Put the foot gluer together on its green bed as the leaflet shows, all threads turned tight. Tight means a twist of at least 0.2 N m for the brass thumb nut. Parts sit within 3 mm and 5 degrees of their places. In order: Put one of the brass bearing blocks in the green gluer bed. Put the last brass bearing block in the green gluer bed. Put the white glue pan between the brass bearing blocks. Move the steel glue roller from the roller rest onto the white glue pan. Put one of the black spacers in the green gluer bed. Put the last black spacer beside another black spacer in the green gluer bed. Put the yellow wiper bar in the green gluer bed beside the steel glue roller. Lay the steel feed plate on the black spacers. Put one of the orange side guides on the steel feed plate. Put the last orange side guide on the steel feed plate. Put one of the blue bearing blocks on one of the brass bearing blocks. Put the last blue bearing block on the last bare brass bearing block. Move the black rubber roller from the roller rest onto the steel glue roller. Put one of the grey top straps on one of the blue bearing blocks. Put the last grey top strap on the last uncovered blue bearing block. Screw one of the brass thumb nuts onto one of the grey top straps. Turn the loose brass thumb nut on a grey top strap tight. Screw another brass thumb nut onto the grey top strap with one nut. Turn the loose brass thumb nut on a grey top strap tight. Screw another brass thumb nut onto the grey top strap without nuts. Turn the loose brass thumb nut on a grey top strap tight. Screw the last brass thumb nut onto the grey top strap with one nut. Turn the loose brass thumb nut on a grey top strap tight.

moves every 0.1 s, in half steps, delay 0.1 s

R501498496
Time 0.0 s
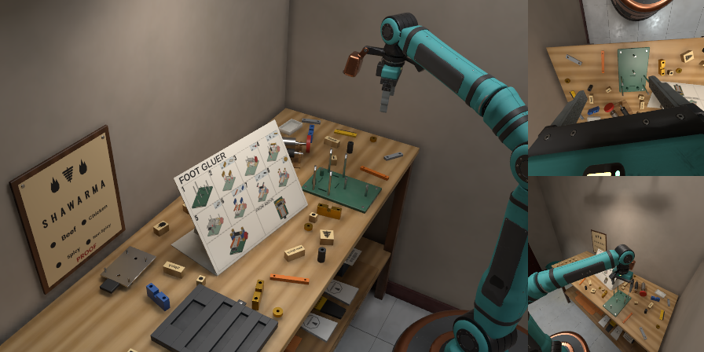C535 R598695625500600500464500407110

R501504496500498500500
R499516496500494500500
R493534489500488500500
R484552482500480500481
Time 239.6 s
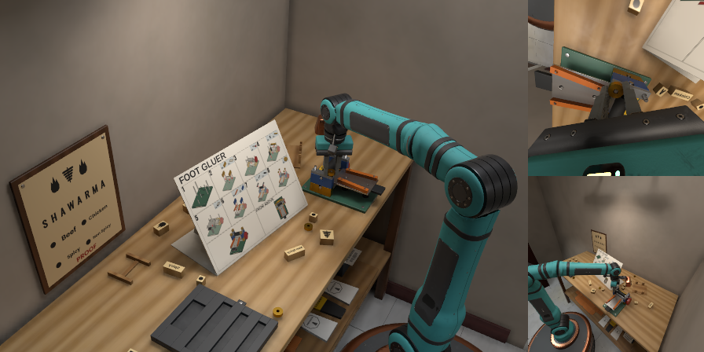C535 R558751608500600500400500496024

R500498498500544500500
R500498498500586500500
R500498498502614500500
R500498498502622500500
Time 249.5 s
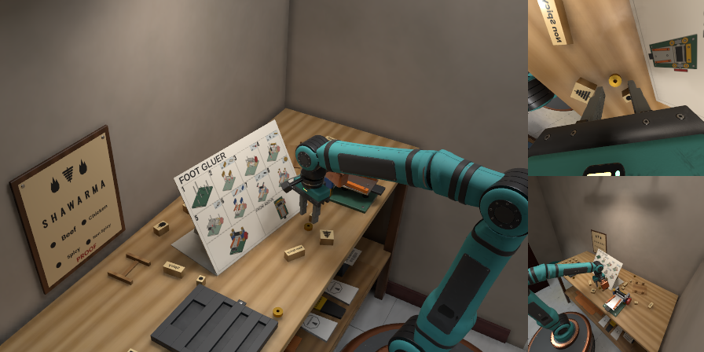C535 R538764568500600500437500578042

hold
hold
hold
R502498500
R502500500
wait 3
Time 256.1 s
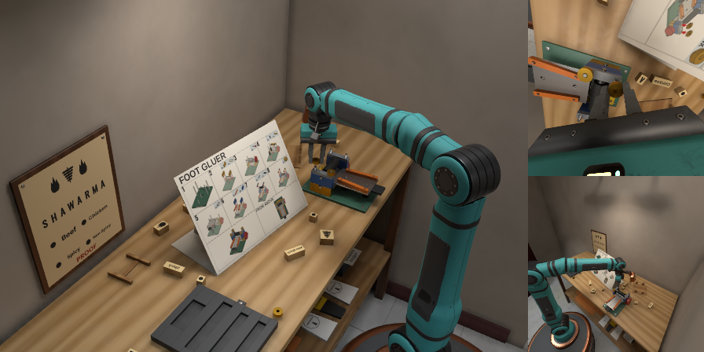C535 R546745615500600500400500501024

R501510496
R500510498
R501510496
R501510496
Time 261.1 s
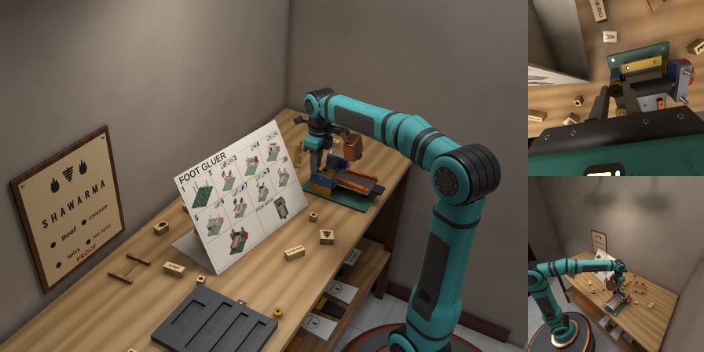C535 R546750615501600500557500582024

hold
R500498498
hold
R501498496500492500500
R501498496500458502500
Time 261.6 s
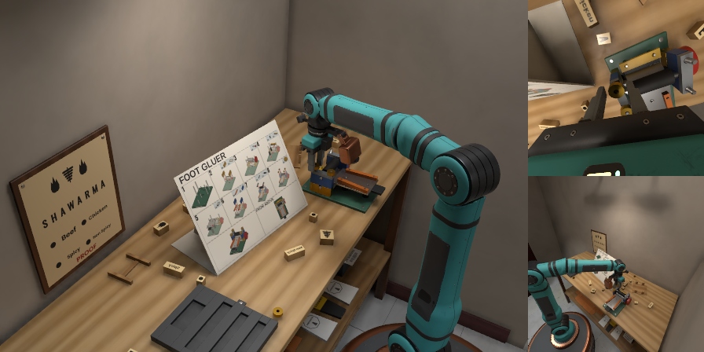C535 R545750615501600500565500576036

R500496498500418502500
R502496498500392500500
R500498498500382500500
R500498498500382500500
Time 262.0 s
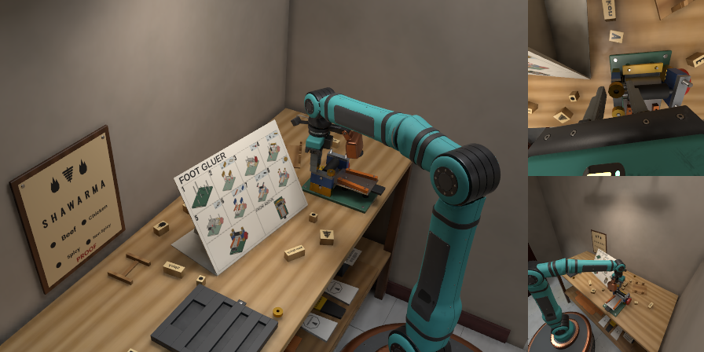C535 R546750615500600499520501598036

R500498498500382500500
R500496498502382500500
R501498496502380502500
R501498496500380502500
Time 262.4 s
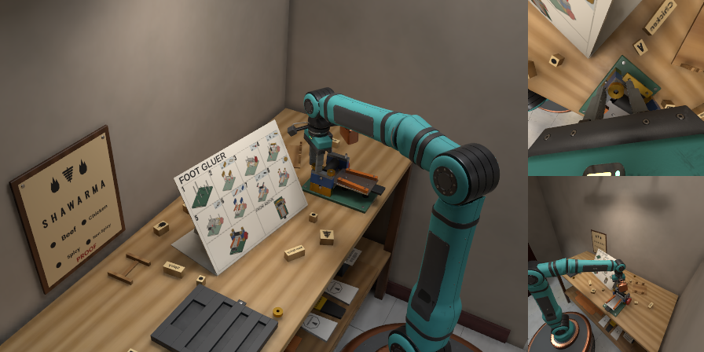C535 R545750615501600499456501590036

R503498496500380500500
R502496498500382500500
R500496498502382502500
R500498498500382502500
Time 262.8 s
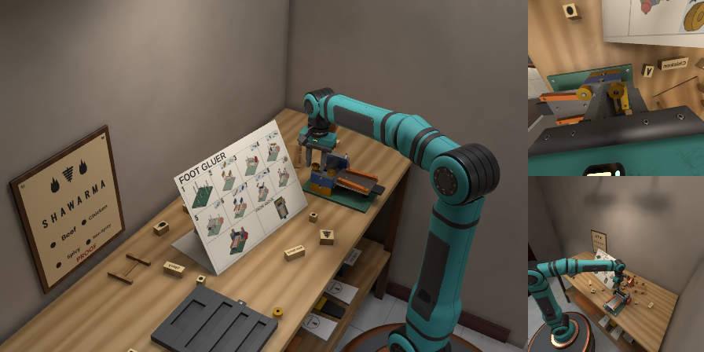C535 R546750615501600499407501536036

R500498498500380502500
R500498498500380500500
R500498498500386502500
R502500498500408502500
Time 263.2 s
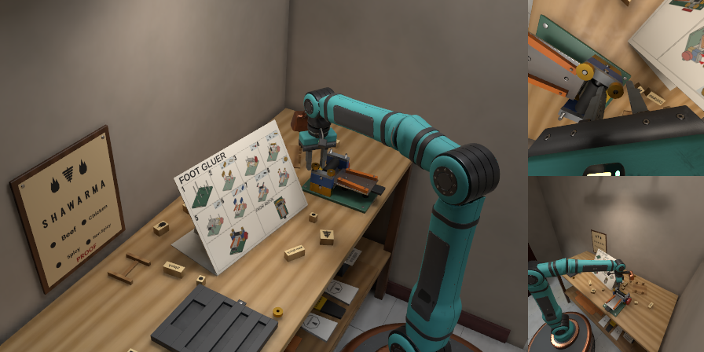C535 R545750615501600499407500462036

R502504498500434502500
R502502498502464500500
R501500496
R501498496500498500500
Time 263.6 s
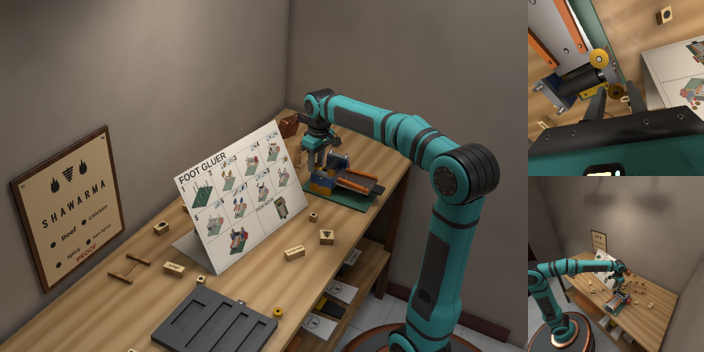C535 R546751615500600499435500424036

hold
hold
R500498498500500500478
hold
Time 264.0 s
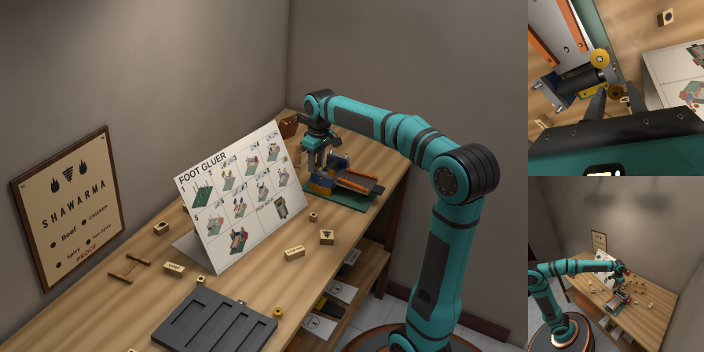C535 R546751615500600499435500424036

hold
hold
R500498498500508500500
R500498498500544500500
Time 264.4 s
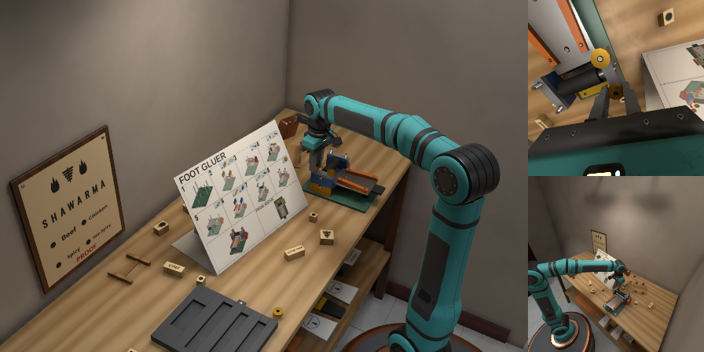C535 R546751615500600499435500424024

R500498498500586500500
R500498498500614500500
R500498498500622500500
R500496498500624498500
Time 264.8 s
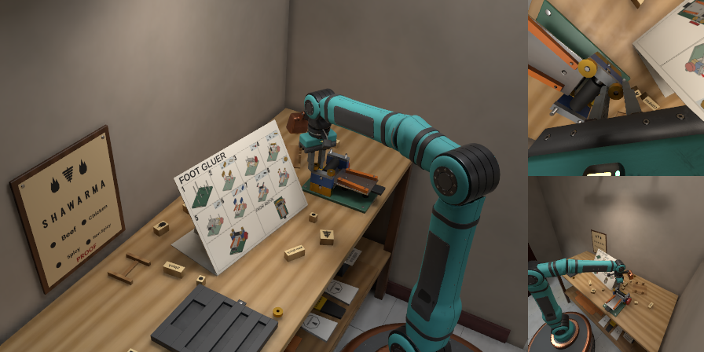C535 R546751615500600499406500467024

R500496498500624498500
R500496498500624498500
R500496498500624498500
R500496498500624498500
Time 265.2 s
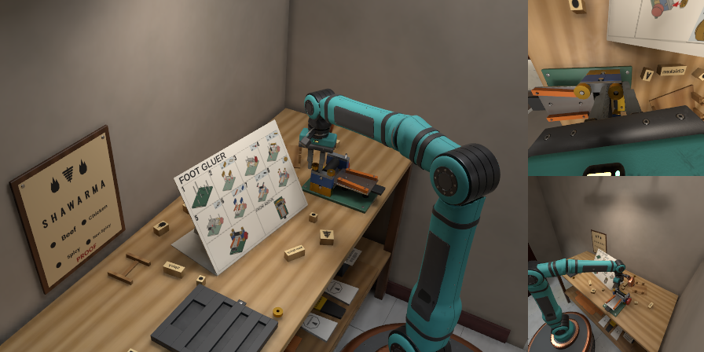C535 R545751615500600499410500543024

R501496496500624498500
R501496496500624498500
R501496496498626498500
R503496496498626498500
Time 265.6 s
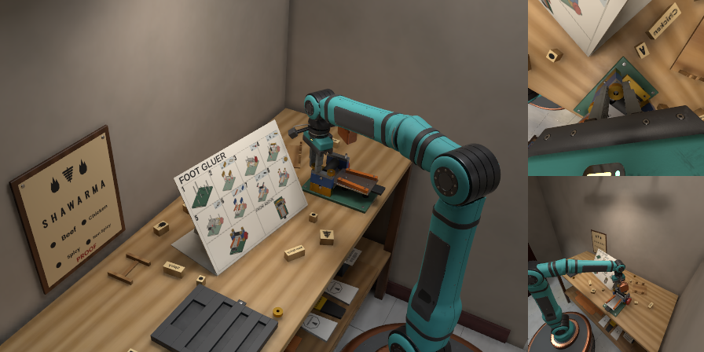C535 R545751615500600500475500597024

R503496496498624498500
R503496496498624500500
R501496496498618500500
R501496496498582500500
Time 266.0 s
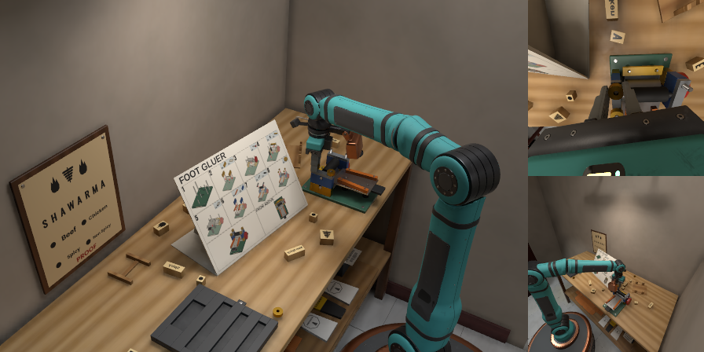C535 R545751615500600500542500591024

R501496496498540500512
hold
hold
hold
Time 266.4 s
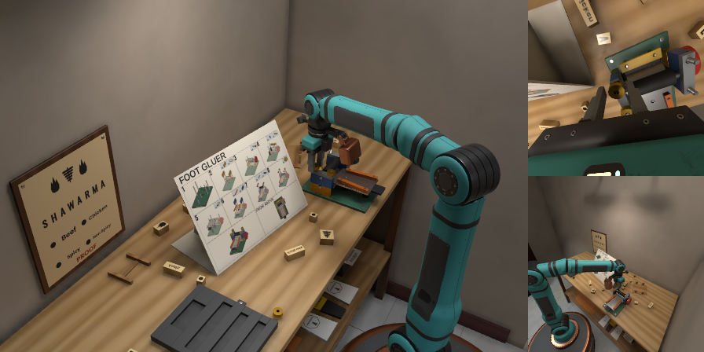C535 R545751615500600499565500576036

R500498498500492500500
R502498498500456500500
R502498498500414500500
R500498498500386500500
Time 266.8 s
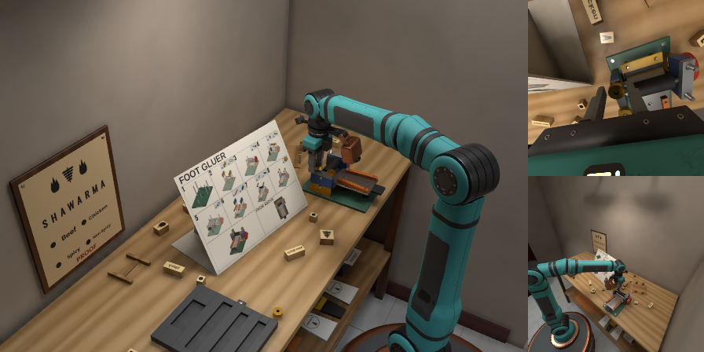C535 R546751615500600499552501585036

R501498496502378500500
R501498496502376502500
R501496496500374502500
R500496498500374500500
